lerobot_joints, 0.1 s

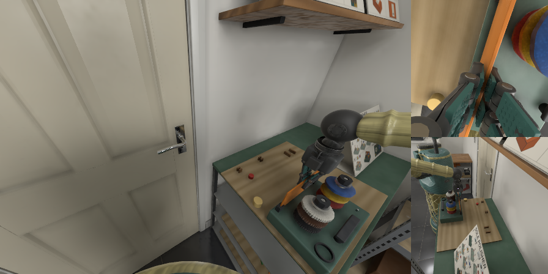R joints 133 37 57 121 -62 -71 97, 594 -86 151, 0 1 -100, -45 -89 -1, 3. Torso joints 494. Camera 125 47 562, 70 45 -56, 54 -84 0
{"j1.pos": 132.8, "j2.pos": 36.5, "j3.pos": 57.3, "j4.pos": 120.8, "j5.pos": -62.4, "j6.pos": -70.5, "j7.pos": 96.7, "grip.pos": 3, "t1.pos": 494.2}

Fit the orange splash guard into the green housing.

{"j1.pos": 132.8, "j2.pos": 36.4, "j3.pos": 57.1, "j4.pos": 120.9, "j5.pos": -62.8, "j6.pos": -70.4, "j7.pos": 96.8, "grip.pos": 0, "t1.pos": 494.0}
